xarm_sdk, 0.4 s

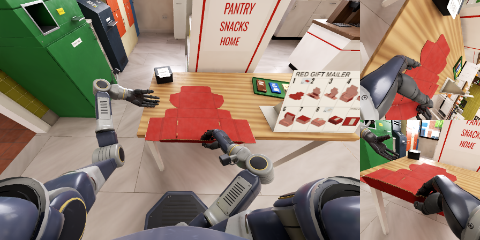R 367 -110 851, 24 52 -82, 95 3 31, 8, tips 15 36 125, 21 58 126, 4 59 125, -12 58 122, -28 60 109. L 598 134 922, -7 -100 3, -49 6 87, 96, tips 15 12 123, 21 -101 126, 4 -106 125, -13 -107 122, -28 -104 102. Base. Head 0 52. Camera 108 1 1344, 61 0 -79, 0 -100 0
right.set_servo_cartesian([366.6, -110.3, 850.6, 159.5, -29.2, 102.3])
right.set_gripper_position(69)
right.move_thumb(15.2, 35.6, 124.6)
right.move_index(21.0, 58.1, 125.5)
right.move_middle(4.0, 58.9, 125.4)
right.move_ring(-12.3, 58.2, 121.8)
right.move_little(-28.0, 60.2, 109.3)
left.set_servo_cartesian([597.8, 134.0, 921.8, 87.8, -29.2, -3.1])
left.set_gripper_position(850)
left.move_thumb(15.0, 11.8, 123.1)
left.move_index(21.2, -101.2, 125.6)
left.move_middle(3.8, -105.9, 125.2)
left.move_ring(-12.6, -107.1, 121.5)
left.move_little(-28.1, -104.3, 102.2)
base.move(0.0, 0.0, 0.0)
head.move(-0.1, 52.0)

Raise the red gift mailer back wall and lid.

right.set_servo_cartesian([366.7, -110.4, 850.6, 159.5, -29.1, 102.4])
right.set_gripper_position(0)
right.move_thumb(15.7, 44.6, 123.2)
right.move_index(21.0, 50.8, 125.6)
right.move_middle(4.0, 51.6, 125.5)
right.move_ring(-12.3, 50.0, 121.9)
right.move_little(-27.3, 52.2, 109.4)
left.set_servo_cartesian([613.1, 133.4, 920.9, 83.7, -13.0, 2.7])
left.move_thumb(15.0, 11.8, 123.3)
left.move_index(21.4, -105.4, 124.0)
left.move_middle(3.8, -105.4, 125.2)
left.move_ring(-12.5, -106.1, 121.6)
left.move_little(-28.0, -104.0, 103.0)
base.move(0.1, 0.0, 0.0)
head.move(-0.2, 51.9)
